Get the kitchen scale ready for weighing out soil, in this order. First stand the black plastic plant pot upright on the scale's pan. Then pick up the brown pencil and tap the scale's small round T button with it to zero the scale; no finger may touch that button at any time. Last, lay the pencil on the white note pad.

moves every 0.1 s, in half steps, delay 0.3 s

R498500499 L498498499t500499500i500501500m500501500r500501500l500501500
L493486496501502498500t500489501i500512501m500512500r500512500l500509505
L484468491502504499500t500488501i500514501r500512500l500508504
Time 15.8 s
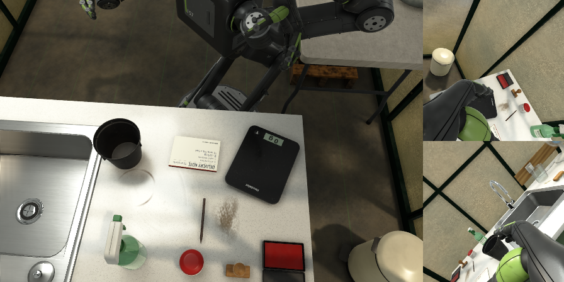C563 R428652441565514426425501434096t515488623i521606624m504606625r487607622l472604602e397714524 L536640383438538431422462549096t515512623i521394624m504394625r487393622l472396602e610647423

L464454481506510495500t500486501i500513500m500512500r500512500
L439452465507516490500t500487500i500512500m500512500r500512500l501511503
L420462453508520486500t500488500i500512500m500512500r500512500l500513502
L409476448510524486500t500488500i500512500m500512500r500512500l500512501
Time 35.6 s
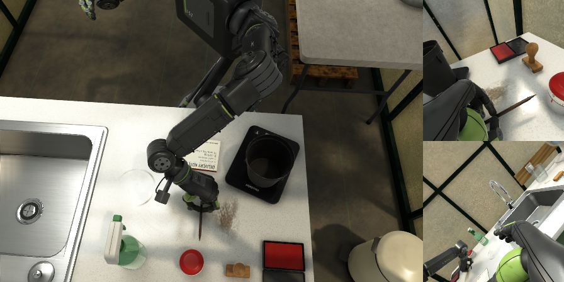C563 R428652441565514426425501434096t515488623i521606624m504606625r487607622l472604602e396713523 L496714305498594466400500507000t518465606i519449608m507456567r490458560l479459554e529641365

R501448502e495450496 L501446504e499456502
R501454502e499456498 L501454502e498460499
R501458502e502462501 L501460502e498462499
R499456502e500458500 L501456502e498460499
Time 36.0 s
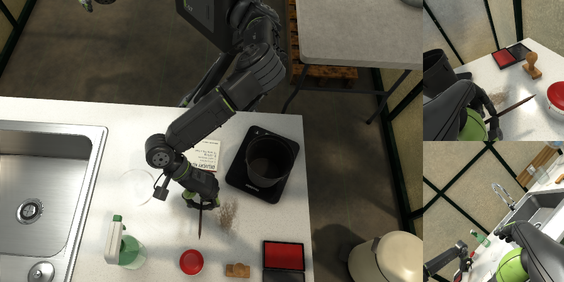C563 R428642441565514426425501434096t515488623i521606624m504606625r487607622l472604602e396703523 L496705305498594466400500507000t518465606i519449608m507456567r490458560l479459554e529632365

R501458502e502462501 L501458502e498460499
R501458504e502460501 L501456502e496460499
R501456504e500460500 L501456502e496460499
R501456502e500460500 L501456502e498460499
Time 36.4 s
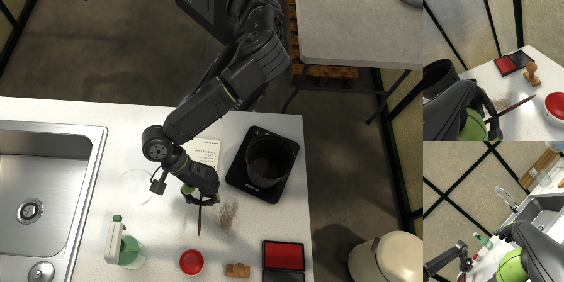C563 R428633440565514426425501434096t515488623i521606624m504606625r487607622l472604602e396694523 L496696305498594466400500507000t518465606i519449608m507456567r490458560l479459554e529624365

R501456502e500460500 L501456502e496460499
R501460502e502462501 L501458502e496462499
R501468502e505470504 L499466502e494466498
R501480502e509482505 L501478502e495476496
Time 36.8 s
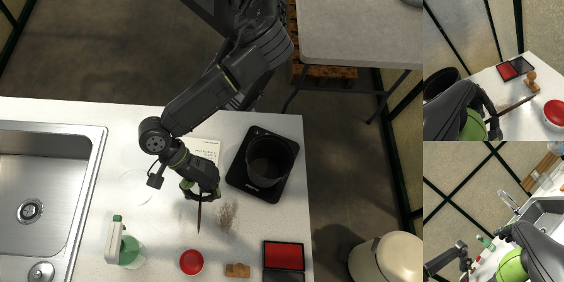C563 R428624441565514426425501434096t515488623i521606624m504606625r487607622l472604602e396685523 L496687305498594466400500507000t518465606i519449608m507456567r490458560l479459554e529614365

hold
hold
L501498502
hold
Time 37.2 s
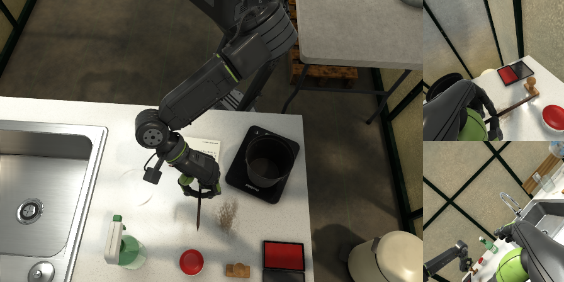C563 R428619440565514426425501434096t515488623i521606624m504606625r487607622l472604602e397680524 L496681305498594466400500507000t518465606i519449608m507456567r490458560l479459554e529609364

hold
L505480510504504499500i501504497
L514468517511510499500t499497499i501505496m500500499r500500499l500500499
L525470528517516499500m500500497r500499498l500500498
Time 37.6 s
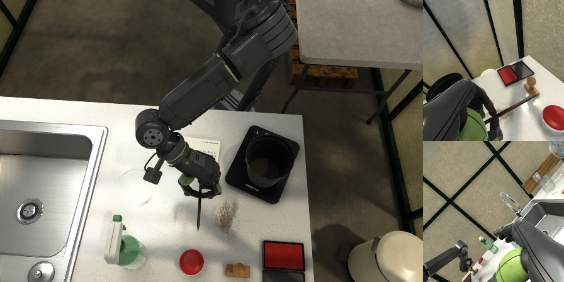C563 R428619440565514426425501434096t515488623i521606624m504606625r487607622l472604602e397681524 L496681305498594466400500507000t518465606i519449608m507456567r490458560l479459554e529609364

L533482537524522497500t500496499i502506496r500499497
L536490540526524495500t500495498i501507496m500499497l500499498
L534496539529526494500t500494497i500508495r500499498
L534498541528526491500t501492496
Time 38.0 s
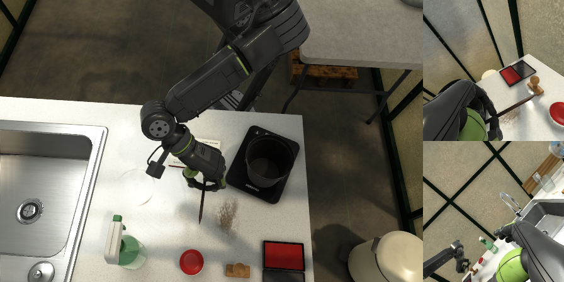C563 R428619441565514426425501434096t515488623i521606624m504606625r487607622l472604602e397681524 L501677310496598478402500518000t518465606i521449607m507456565r490458558l478459552e537605366

L534500541528526491500t502491495i498507495
L534500541526526489500t502490495i499509494m500500499
L533502543526526489500t502491496i500508494
L533502543527526487500t502492496e529508502
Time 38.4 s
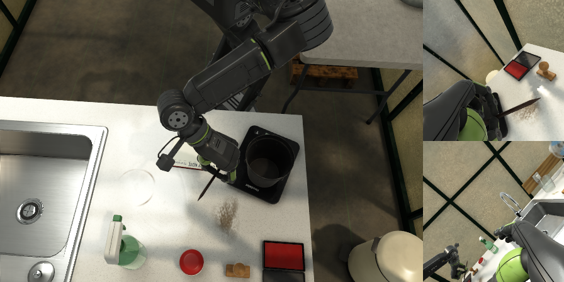C563 R428619440565514426425501434096t515488623i521606624m504606625r487607622l472604602e397681524 L508677319499600499407499537000t517465606i521450607m507455563r490457556l478458551e547604367

L533504543525526487500t502493497i501507495
L531506543524526484500t501495498i500505496r500500499
L531506543524524484500e502484509
L531506543524524482500e499480510
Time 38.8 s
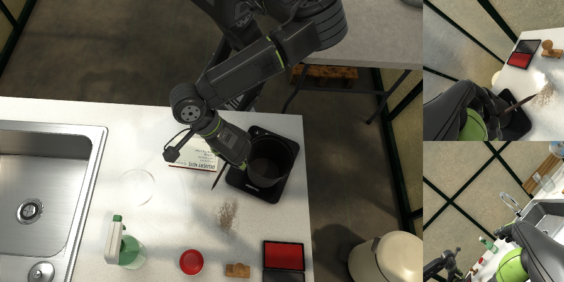C563 R428619440565514426425501434096t515488623i521606624m504606625r487607622l472604602e397681523 L516678329510598518416499554000t518465606i520450608m507455562r490457556l478458551e554606368

L531504545522526482500
R501498504 L531508545520526481500
L531508545518526480500e489480509
L531508545519526478500e483476509
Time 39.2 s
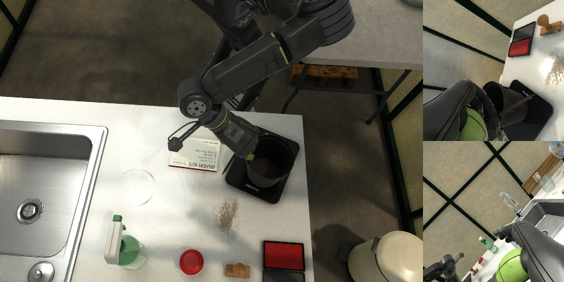C563 R428619440565514426425501434096t515488623i521606624m504606625r487607622l472604602e397681523 L523680338527591531427498569000t518465606i519450608m507455562r490457556l478458551e555603369

L531508545519526478500e486486506
L530510546518526476500e489496501
L530510546516526475500
L530512546516526475500
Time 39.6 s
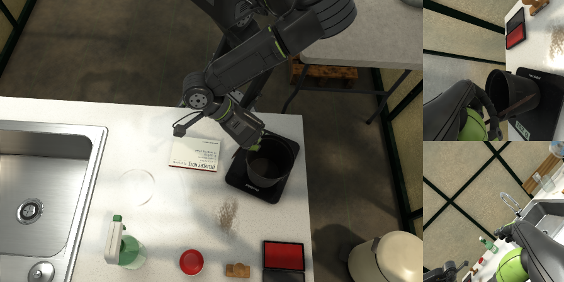C563 R428619441565514426425501434096t515488623i521606624m504606625r487607622l472604602e397681524 L530682347547581536442498581000t518465606i519450608m507455562r490457556l478458551e554600371

L532512547514526475500
L532514547512524474500
L530514546511524476500
L528516546509526476500
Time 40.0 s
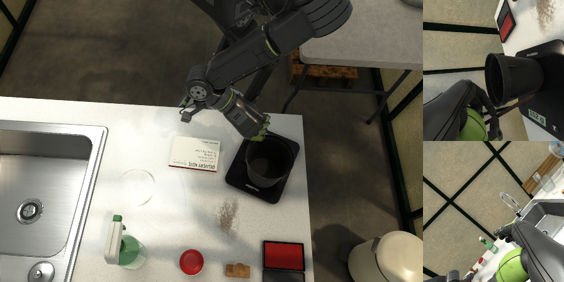C563 R428619440565514426425501434096t515488623i521606624m504606625r487607622l472604602e397681523 L536684355565568534456497590000t518465606i519450608m507455562r490457556l478458551e552599371

L527518543507524475500
L521522535506518479500e461530478
L513524525504512487500e471534479
L507516512502506494500e483522489
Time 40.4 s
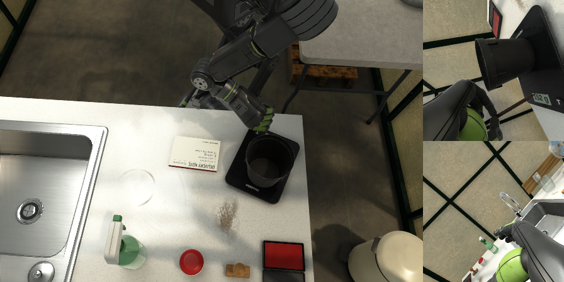C563 R428619441565514426425501434096t515488623i521606624m504606625r487607622l472604602e396681523 L543687364582552524474497596000t518465606i519450608m507455562r490457556l478458551e545600369

L503504505
hold
hold
L499514504
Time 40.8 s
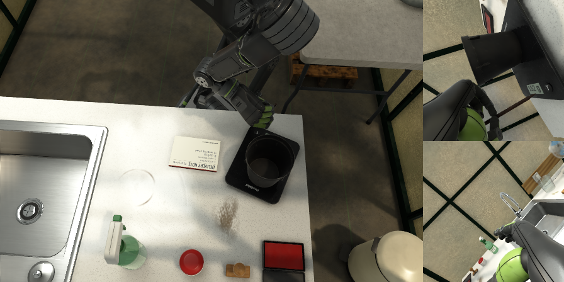C563 R428619440565514426425501434096t515488623i521606624m504606625r487607622l472604602e397681523 L546691368588543518481497598000t518465606i519450608m507455562r490457556l478458551e538605366

L495528503
L496526501
L496518501
L498514501
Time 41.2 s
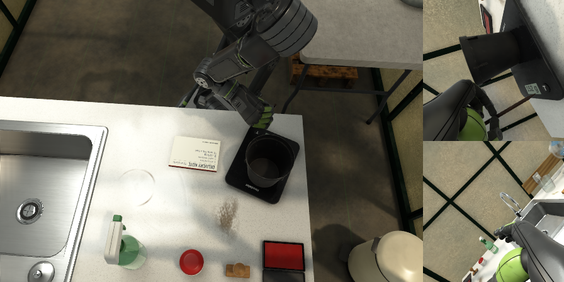C563 R428619441565514426425501434096t515488623i521606624m504606625r487607622l472604602e396681523 L545694368588543518481497598000t518465606i519450608m507455562r490457556l478458551e535608365

L499510502
L499506502
Li501506495
hold
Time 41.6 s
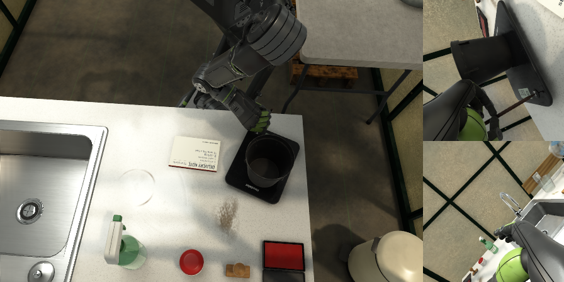C563 R428619441565514426425501434096t515488623i521606624m504606625r487607622l472604602e396681523 L544697368588543518481497598000t518465606i519450608m507455562r490457556l478458551e533611363

L502498501t502494498i502507495
L504488501t502493497
L506480502t502492497i502509494
L507478504t502493497i502508494
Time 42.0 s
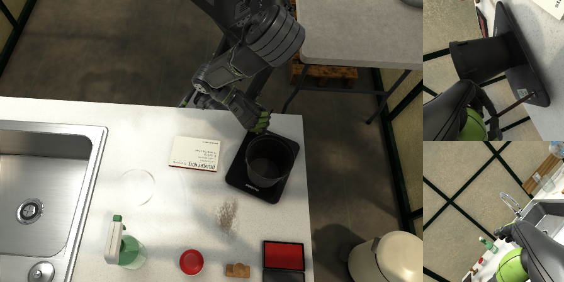C563 R428619441565514426425501434096t515488623i521606624m504606625r487607622l472604602e396681523 L544697368588544518481497598000t518465606i519450608m507455562r490457556l478458551e533611363

L505480504t501496498i501506496
L505482504
L503484503
L503488503
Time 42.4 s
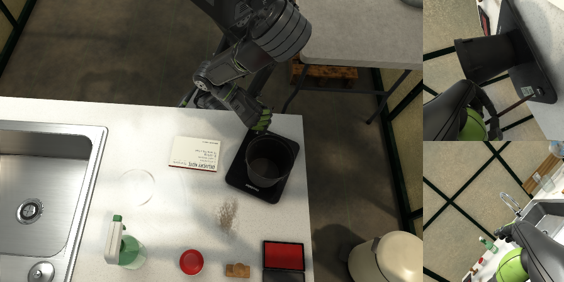C563 R428619441565514426425501434096t515488623i521606624m504606625r487607622l472604602e396681523 L545694368588544518481497598000t518465606i519450608m507455562r490457556l478458551e535609364

L502492501
hold
L501496502
hold
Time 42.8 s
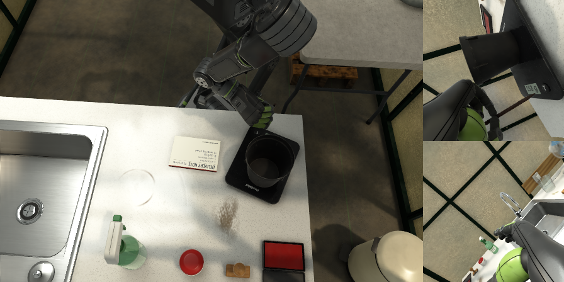C563 R428619441565514426425501434096t515488623i521606624m504606625r487607622l472604602e396681523 L546692369588544518481497598000t518465606i519450608m507455562r490457556l478458551e537606365

L501498502
hold
hold
hold
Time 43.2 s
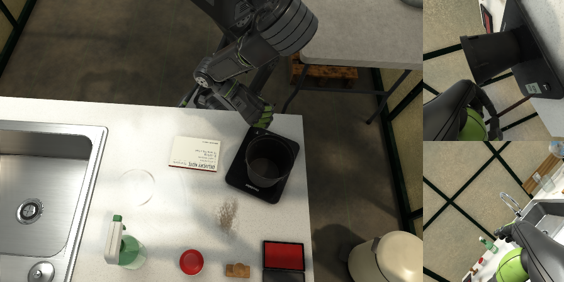C563 R428619441565514426425501434096t515488623i521606624m504606625r487607622l472604602e396681523 L546691369588544518481497598000t518465606i519450608m507455562r490457556l478458551e537606366

L502500501
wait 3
L484488497499500504500
L465480490500502508500
L439490480497504518500
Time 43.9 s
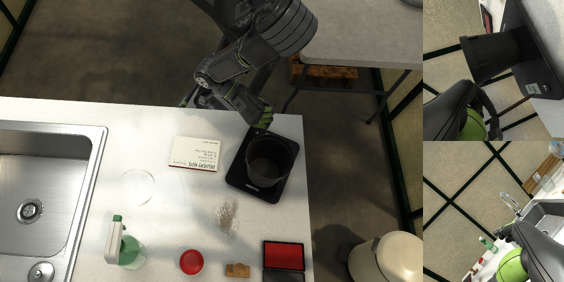C563 R428619441565514426425501434096t515488623i521606624m504606625r487607622l472604602e396681523 L546691368588544518481497598000t518465606i519450608m507455562r490457556l478458551e537606365

L422510475494506527500
L422520475494508536500
L433522478493508538500t501495498
L445522482494508540500t501494498i502507495
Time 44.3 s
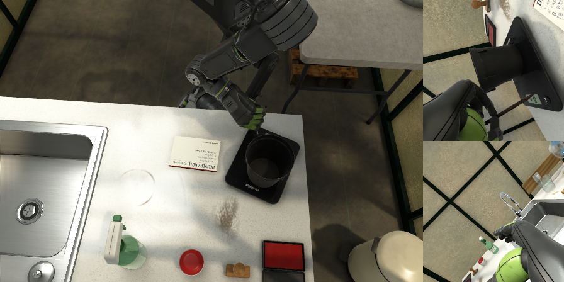C563 R428619441565514426425501434096t515488623i521606624m504606625r487607622l472604602e396681523 L534691364582555515484497599000t518465606i519450608m507455562r490457556l478458551e535604367

L453520484494508540500t501492497i502508494
L456518485495508538500t501494498i502507495
L460518486497508539500t500496499i501506496
L462518487497508539500
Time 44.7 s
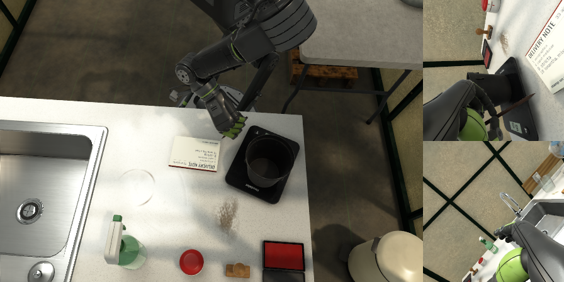C563 R428619441565514426425501434096t515488623i521606624m504606625r487607622l472604602e396681523 L520697359564576508491498600000t518465606i519450608m507455562r490457556l478458551e538604366

L466518488497508539500
L468518488497508539500t501495498e554530493
L472520490499510539500
L474520490499510539500
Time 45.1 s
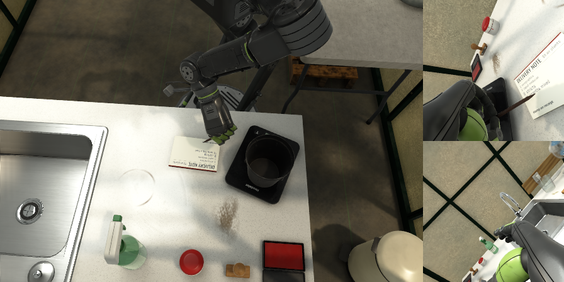C563 R428619441565514426425501434096t515488623i521606624m504606625r487607622l472604602e396681523 L510702356541591503497498600000t518465607i519450608m507455562r490457556l478458551e547607365

L474520490499508539500t501494498i502507495
L474522490501508540500t501495498i502506495
L476526491501508538500
L478530491501508538500
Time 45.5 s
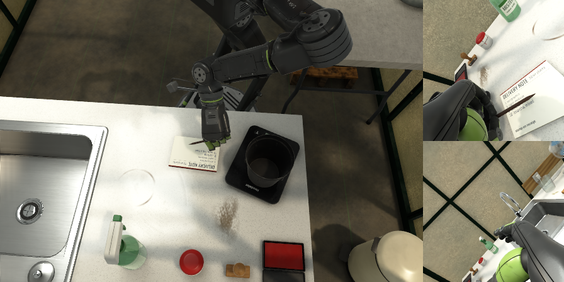C563 R428619441565514426425501434096t515488623i521606624m504606625r487607622l472604602e397681523 L504706353517598500504499600000t518465607i519450608m507455562r490457556l478458551e557613365

L479534492502508536500t501494497i502507494
L485536494502506528500t501493497i502508494
L490536497501504519500t501491496i502509493
L494530500501502511500t501493497i502508494
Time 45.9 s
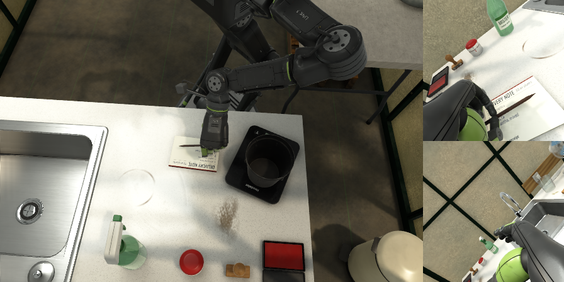C563 R428619441565514426425501434096t515488623i521606624m504606625r487607622l472604602e397681523 L498713351490599502510499599000t518465606i519450608m507455562r490457556l478458551e570625366

L498524501t500496499i501506496
L499512502499500502500
hold
Lt501495498
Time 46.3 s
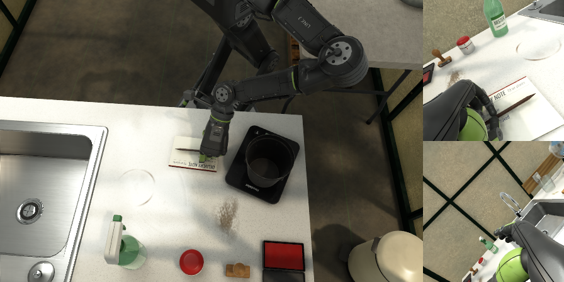C563 R428619440565514426425501434096t515488623i521606624m504606625r487607622l472604602e397681523 L495721350478597503513499599000t518465606i519450608m507455562r490457556l478458551e573632366

L501498502
hold
hold
L501500502
